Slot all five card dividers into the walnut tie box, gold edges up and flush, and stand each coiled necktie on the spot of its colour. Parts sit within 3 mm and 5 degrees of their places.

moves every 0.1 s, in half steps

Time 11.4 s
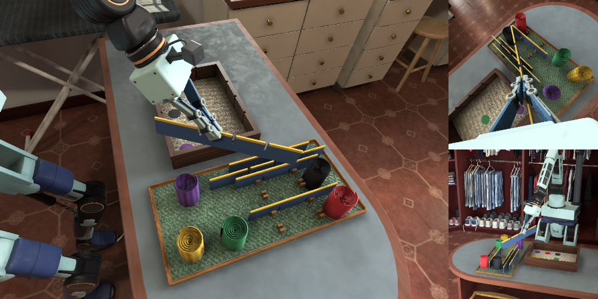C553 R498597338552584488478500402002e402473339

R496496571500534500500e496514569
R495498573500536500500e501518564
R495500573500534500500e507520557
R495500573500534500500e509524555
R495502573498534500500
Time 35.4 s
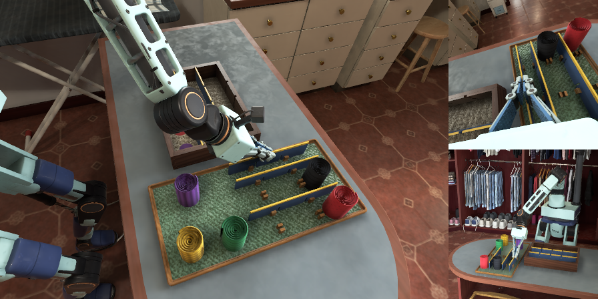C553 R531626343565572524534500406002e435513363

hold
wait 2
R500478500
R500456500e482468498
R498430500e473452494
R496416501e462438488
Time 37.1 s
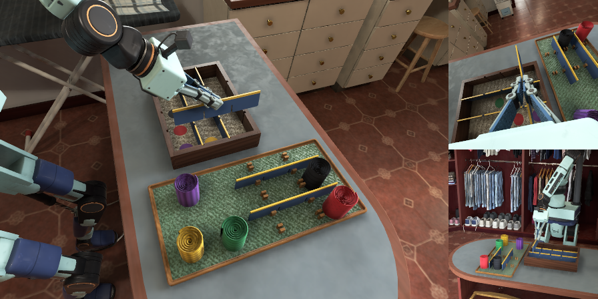C553 R496603364566571524534500406002e400485370

R463536523e492522537
R486538509e512530533
R500526502e515522517
R502510500e507510506
R500502500e502502500
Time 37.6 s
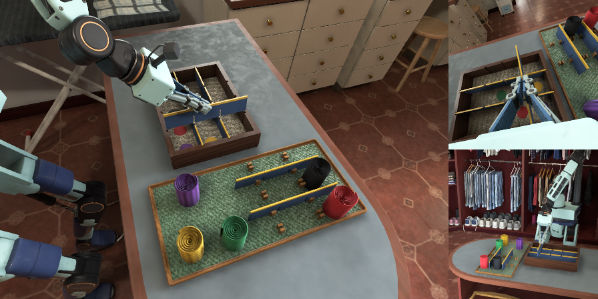C553 R491610367565572525534501406002e400490377

R500502500e502500500
hold
R500500500
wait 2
R500502500
R502506500500500502500
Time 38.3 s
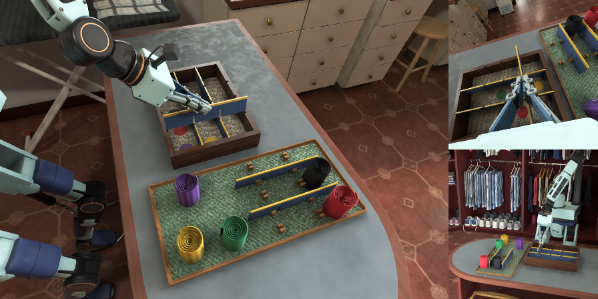C553 R491611367565572524535501406002e401490377

R502510502
R500512500
R498510500
R500510500
R500512500
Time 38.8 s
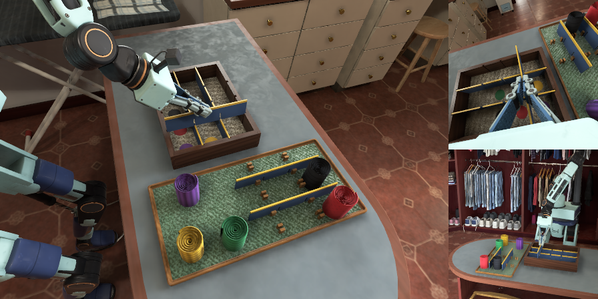C553 R491614368565572524534501406002e402492379

R500512500
R500510500
R500510500
R500510500
R500510500
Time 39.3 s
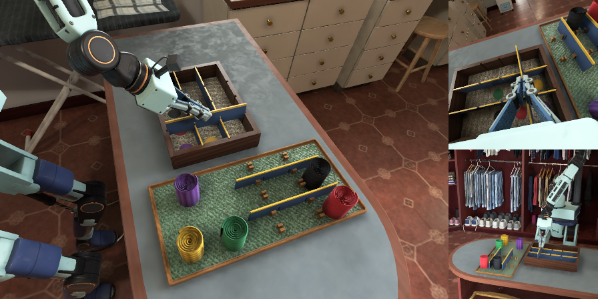C553 R491617368565572524534501406002e404495381

R500510500
R500512500
R500512500
R500510500
R500510500
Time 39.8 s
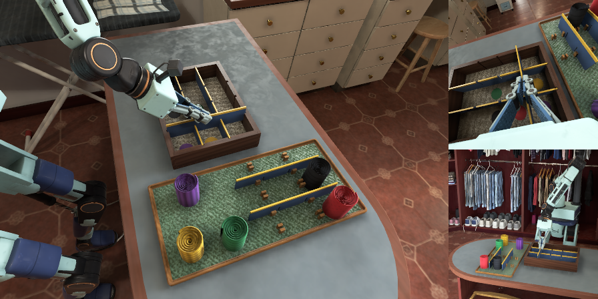C553 R491620368565572524534501406002e406498382

R500510500
R500510500
R500510500
R500510500
R500510500
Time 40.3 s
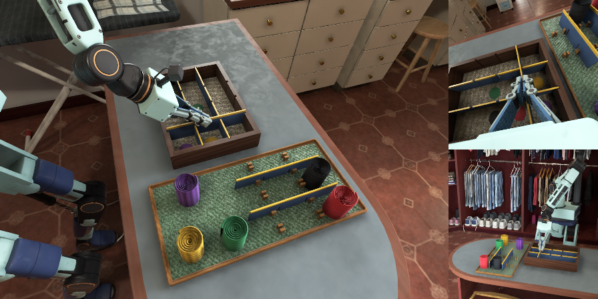C553 R491623368565572524535501406002e407501384

R500510500e504516511
R500510500
R500508500
hold
hold
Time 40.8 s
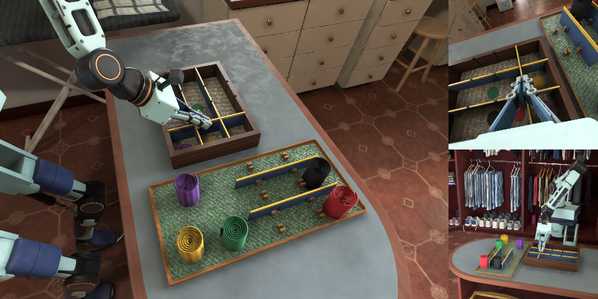C553 R491625368565572524535501406002e408503386

R498500500
hold
R500500500500500500514
R500500500500500500508
hold
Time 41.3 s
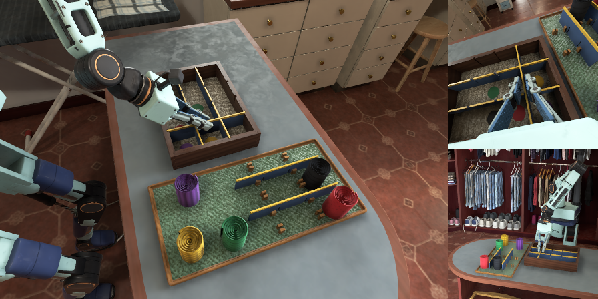C553 R491625368565572524535501406014e408503386

hold
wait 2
R500480500
R502458498
R511438488
R522430474500500502500
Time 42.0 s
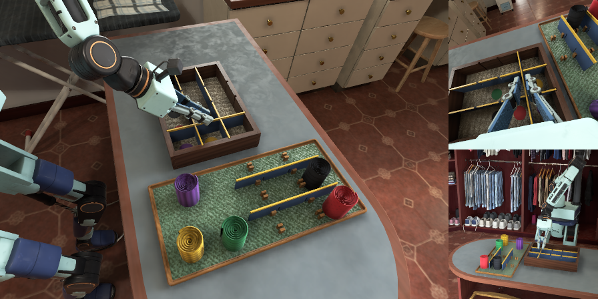C553 R492616367565572524535501406014e405495381

R540448453
R556472436499500504500
R562492429e550506453
R562498427499500504500e554518464
R560502429
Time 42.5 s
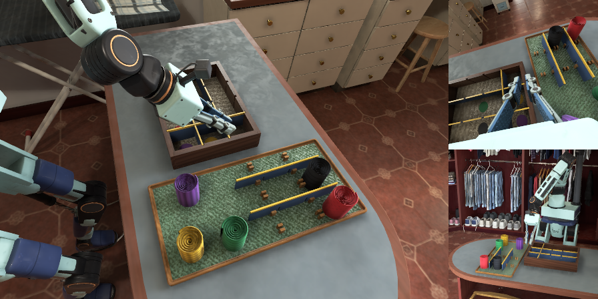C553 R506609350563574524535501406014e414491366

R562504427498500502500
R562506429497500504500
R558506436
R550510447500502502500e542534476
R540514463
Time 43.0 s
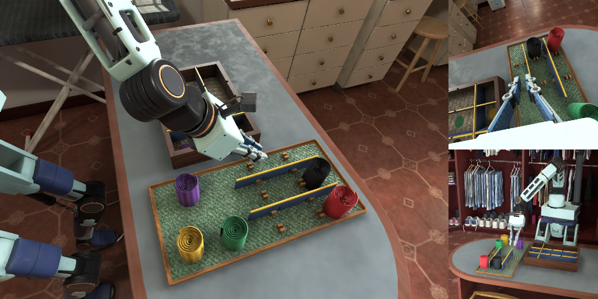C553 R522611332560577523534501406014e428499356

R524512482
R511506494
R504502499
R502502500
hold
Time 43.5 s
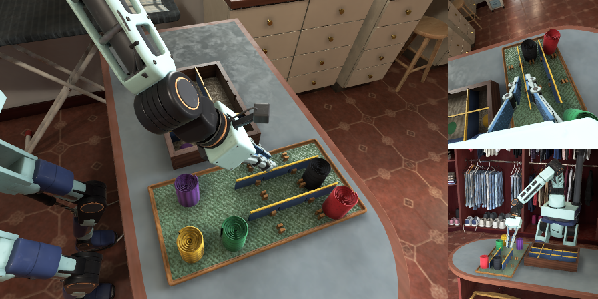C553 R526613329560576522534501406014e432502355

hold
hold
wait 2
R515504505
R530510512
R538524516
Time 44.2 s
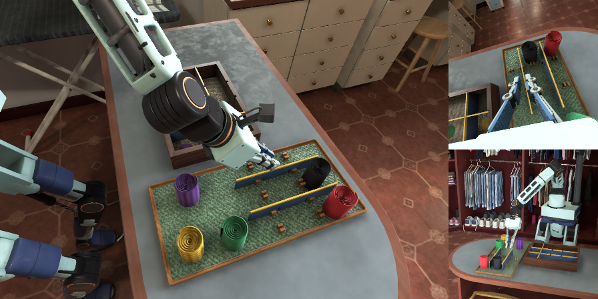C553 R529614331560577522534501406014e433504355

R536532514498500500500
R523536507
R509538504500500500500e517532506
R502534500
R500528500
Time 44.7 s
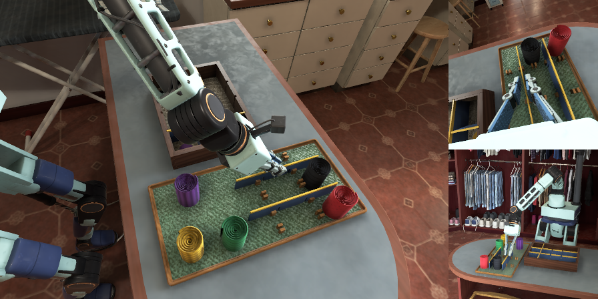C553 R535623333560577522534500406014e438513356

R498518500
hold
hold
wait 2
R500500500500500500486
hold
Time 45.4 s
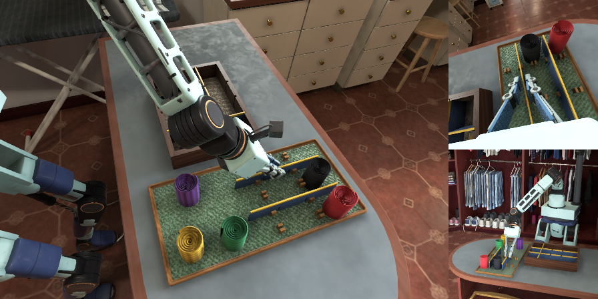C553 R534626333560577522534500406014e439514356

hold
hold
hold
hold
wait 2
R500478498
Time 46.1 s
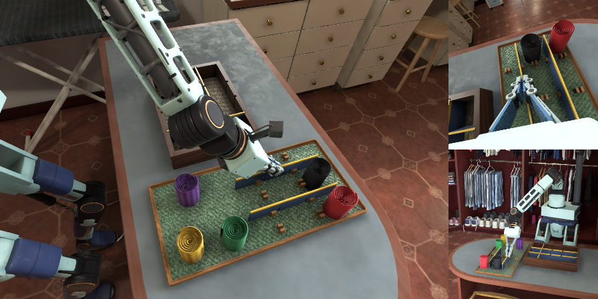C553 R534626333560577522534500406002e439514356

R500454498
R500426498e473456501
R498410502e462446504
R483414521e453442509
R468428534
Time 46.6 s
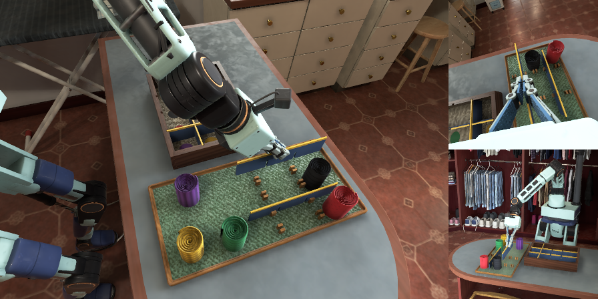C553 R533607334560577522534500406002e430502357

R450460553
R437486569
R432498574e442464533
R430502573
R432502572
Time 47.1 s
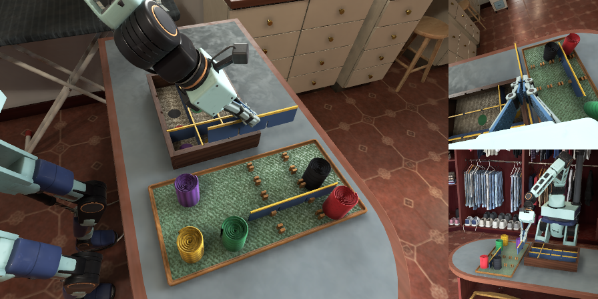C553 R516601351561577522534500406002e414490364

R430502571
R430502571
R430502573e439482526
R432502572
R432506572
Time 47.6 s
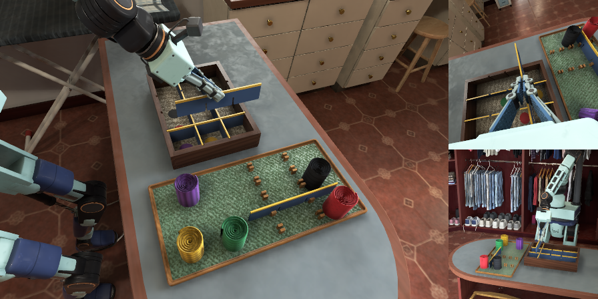C553 R497602371560577522534500406002e397483370

R437514567
R448524557
R468536534
R487540512
R498528502
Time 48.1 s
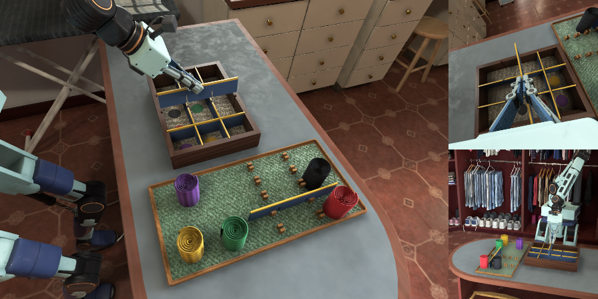C553 R485609383560577522534500406002e389488381

R500510500
R500502500
hold
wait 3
R500502502
R500506502
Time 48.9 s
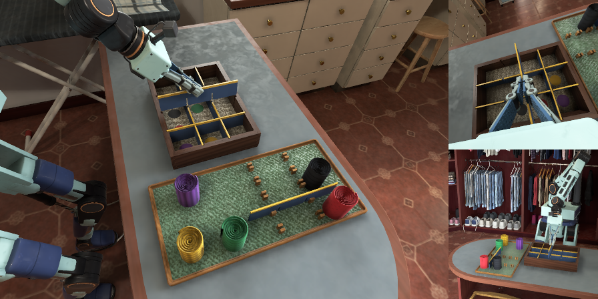C553 R485611384560577522534501406002e389489383

R499510504
R500510502
R500510500
R500512500
R500512500
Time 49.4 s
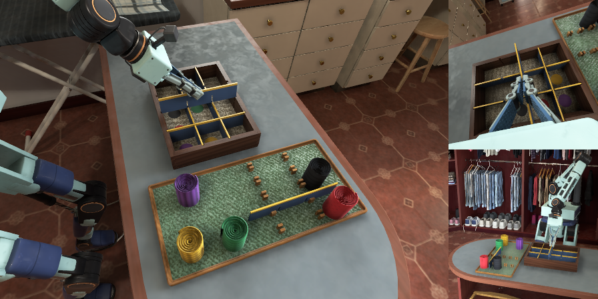C553 R485614384560577522534501406002e390492385

R500510500
R500510500
R500512500
R500512500
R500510500
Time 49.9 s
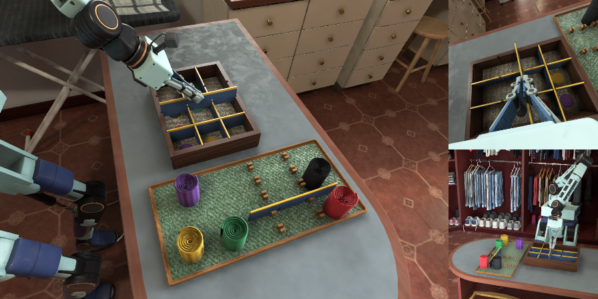C553 R485617384560577522534500406002e391495388

R500510500
R500510500
R500510500
R498510500
R498512500
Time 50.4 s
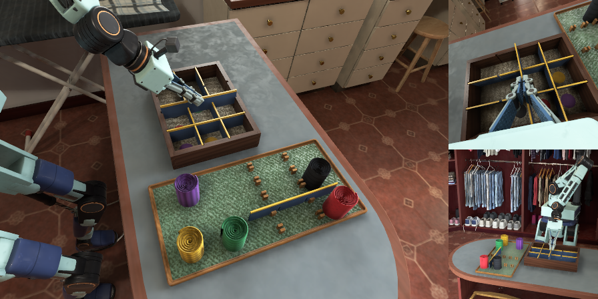C553 R485620384560577522534501406002e392498390

R500512500
R502512500
R500510500
R500510500
R500510500
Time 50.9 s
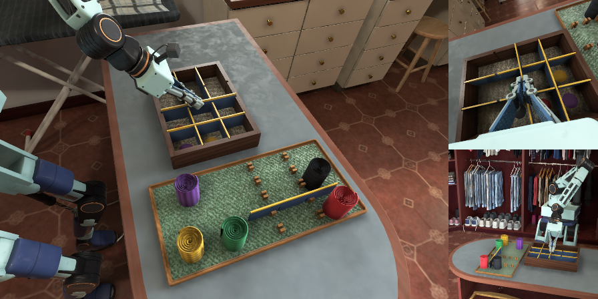C553 R485623384560577522534501406002e393501392

R500512500
R500512500
R500508500
hold
hold
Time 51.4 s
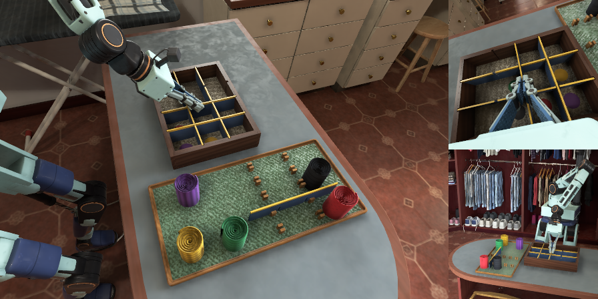C553 R485625384560577522534501406002e394503394

R500500500500498500514
R500500500500498500508
hold
hold
hold
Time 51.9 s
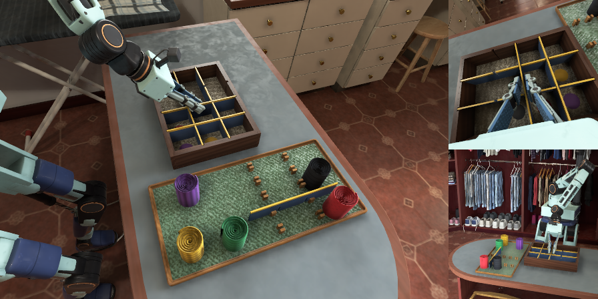C553 R485625384560577523535501406014e394503394

hold
R500480500
R501456496
R508434483
R519428467e496436440
